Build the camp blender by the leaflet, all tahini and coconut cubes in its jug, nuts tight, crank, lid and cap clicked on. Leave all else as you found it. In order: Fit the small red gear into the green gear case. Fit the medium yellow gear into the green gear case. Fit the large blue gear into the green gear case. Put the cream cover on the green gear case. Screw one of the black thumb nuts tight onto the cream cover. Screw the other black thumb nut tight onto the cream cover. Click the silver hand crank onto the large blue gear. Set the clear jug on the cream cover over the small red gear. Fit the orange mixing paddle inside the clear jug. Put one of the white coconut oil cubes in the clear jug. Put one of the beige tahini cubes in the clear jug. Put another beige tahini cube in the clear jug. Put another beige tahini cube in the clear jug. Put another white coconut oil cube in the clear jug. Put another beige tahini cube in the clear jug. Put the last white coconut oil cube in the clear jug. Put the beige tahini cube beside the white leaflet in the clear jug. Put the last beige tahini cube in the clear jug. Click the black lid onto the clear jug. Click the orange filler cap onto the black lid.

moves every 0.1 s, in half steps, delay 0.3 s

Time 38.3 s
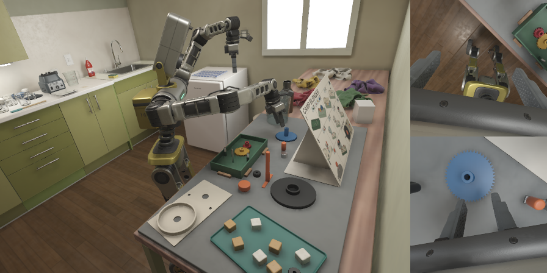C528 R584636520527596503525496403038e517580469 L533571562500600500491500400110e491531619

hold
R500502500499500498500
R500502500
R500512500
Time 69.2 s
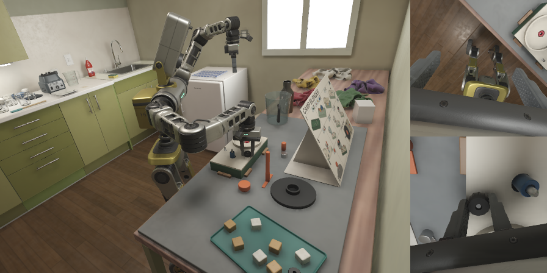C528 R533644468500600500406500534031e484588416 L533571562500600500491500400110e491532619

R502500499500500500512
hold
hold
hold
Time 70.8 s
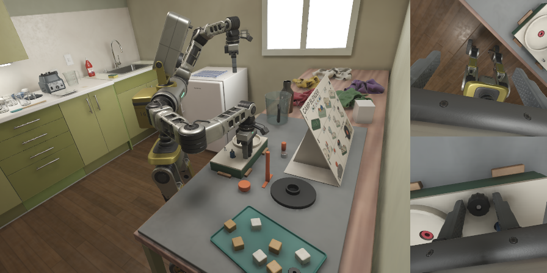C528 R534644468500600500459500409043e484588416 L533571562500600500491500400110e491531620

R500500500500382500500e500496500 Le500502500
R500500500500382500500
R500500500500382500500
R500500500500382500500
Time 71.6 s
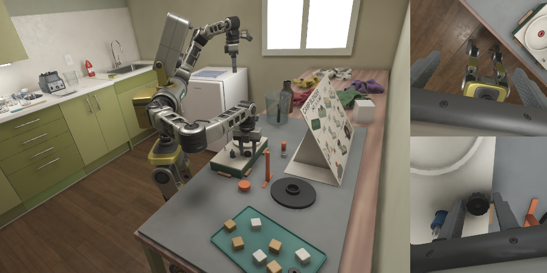C528 R534644468500600500599500488043e484588416 L533571562500600500491500400110e491532619

R500500500500382500500
R500500500500382500500
R500500500500384500500e501498502
R500500500500384500500
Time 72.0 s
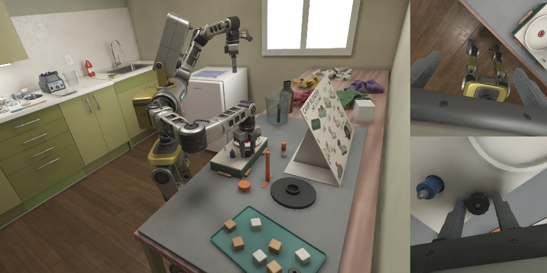C528 R534644468500600500580500560043e484588416 L533571562500600500491500400110e491532619

R500500500500382500500
R500500500500382500500
R500500500500408500500e501496502 Le500502500
R500500500498456501500
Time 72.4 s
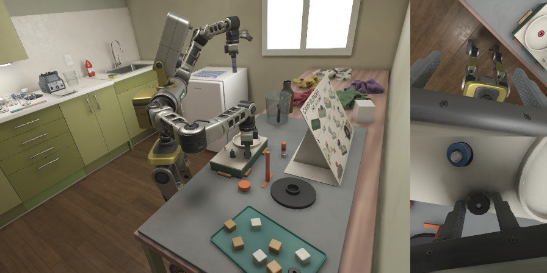C528 R534644468500600500506500600043e484588416 L533571562500600500491500400110e491532619

R500500500500488500460
R500500500500500500460
R500500497500502500468
hold
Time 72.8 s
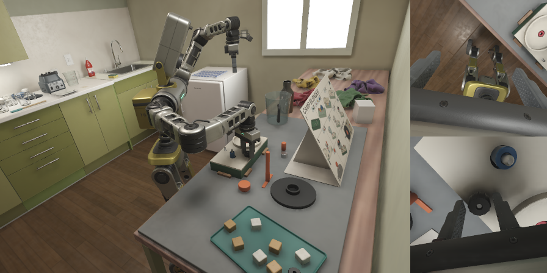C528 R534644468500600500445500584043e484588416 L533571562500600500491500400110e491532619

R500500497500526500500
R500500497500572500500
R500500497500606500500
R499500498500618500500
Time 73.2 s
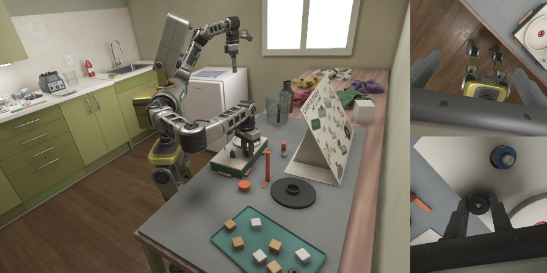C528 R534644468500600500447500585032e484588416 L533571563500600500491500400110e491532619

R500500500500620500500e501498502
R500500500500618500500
R500500500500618500500
R500500500500618500500e500496500 Le500502500
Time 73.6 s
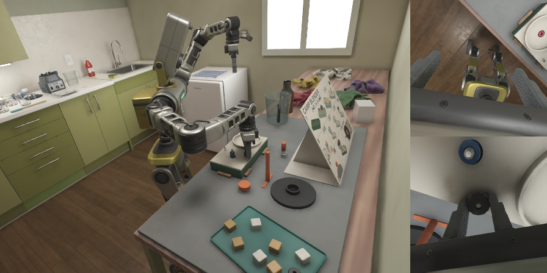C528 R534644468500600500509500600032e484588416 L533571562500600500491500400110e491532619

R500500500500618500500
R500500500500618500500
R500500500500616500500
R500500500500616500500
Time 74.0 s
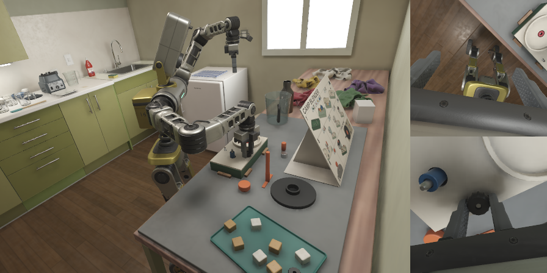C528 R534644468500600500583500556032e484588416 L533571562500600500491500400110e491532619

R501500502500618500500e501496502
R503500500500618500500
R503500500500618500500
R503500500500618500500
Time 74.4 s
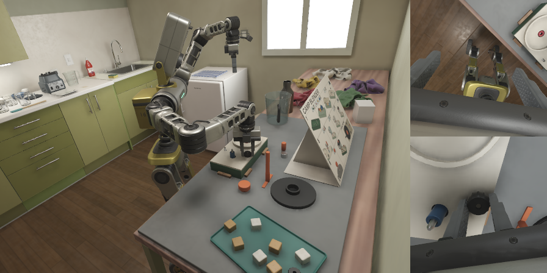C528 R533644468500600500596500473032e484588416 L533571562500600500491500400110e491532619

R503500500500618500500e500496500 Le500502500
R503500500500618500500
R503500500500618500500
R502500499502618499500
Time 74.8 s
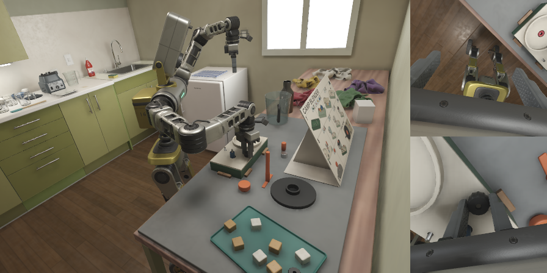C528 R533644468500600500541500409032e484588416 L533571562500600500491500400110e491532620

R503500498502618499500e498498501
R503500498500618500500
R503500498500618500500
R503500498500616500500
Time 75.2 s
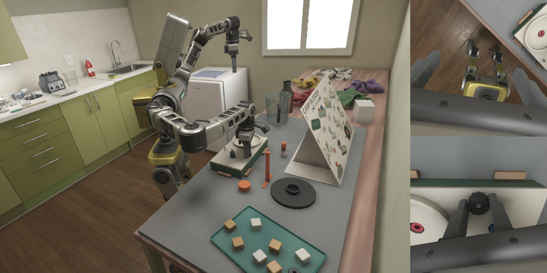C528 R533644468500600500456500410032e484588416 L533571562500600500491500400110e491532619

R503500498500618500500e500498500
R502500499499618498500
R500500497499592498500
R500500497500544500500
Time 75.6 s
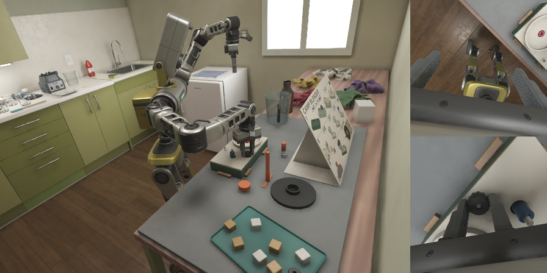C528 R533644469499600500403499476032e484588416 L533571562500600500491500400110e491532619

R500500497500512500500
hold
hold
R500500497499500498511
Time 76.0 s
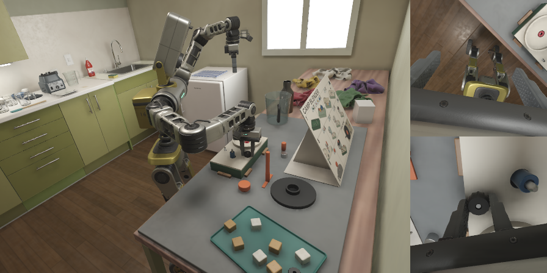C528 R534644469499600500408499538032e484588416 L533571562500600500491500400110e491532620

hold
hold
hold
R501500502500474500500
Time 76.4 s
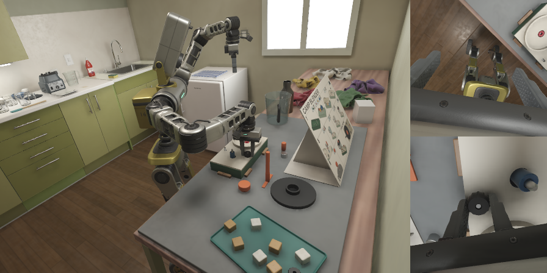C528 R534644468500600500408500539042e484588416 L533571562500600500491500400110e491532620

R500500500500430500500e500494500 Le500502500
R500502500500398500500
R500500500500388500500
R500500500500388500500
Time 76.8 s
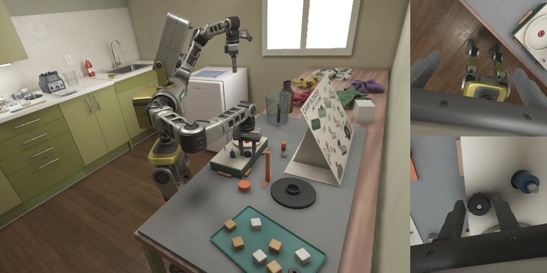C528 R534644468500600500405500532043e484588416 L533571562500600500491500400110e491532620

R500500500500388500500
R500500500500386500500
R500500500500386500500e500494500 Le499500498
R500500500500388500500
